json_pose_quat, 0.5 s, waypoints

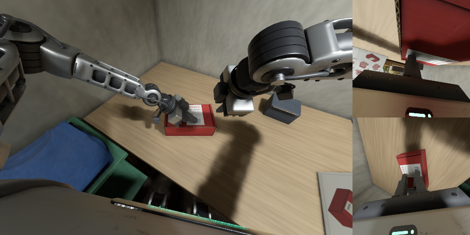R 392 -76 211, 40 8 -91, -90 -16 -41, 20. L 418 -7 84, 14 -73 -66, 98 18 0, 0. Base. Head 10 52. Camera 114 14 478, 61 11 -79, 18 -98 0
{"right": {"position": [0.392, -0.076, 0.211], "rotation": [0.164, -0.751, 0.626, -0.132], "gripper": 0.020}, "left": {"position": [0.418, -0.007, 0.084], "rotation": [0.316, 0.584, 0.701, -0.261], "gripper": 0.000}, "base": [0.000, 0.000, 0.000], "head": [0.180, 0.906]}

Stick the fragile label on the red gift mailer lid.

{"right": {"position": [0.393, -0.075, 0.210]}, "left": {"position": [0.415, 0.008, 0.105], "rotation": [0.312, 0.584, 0.702, -0.263]}, "head": [0.191, 0.906]}
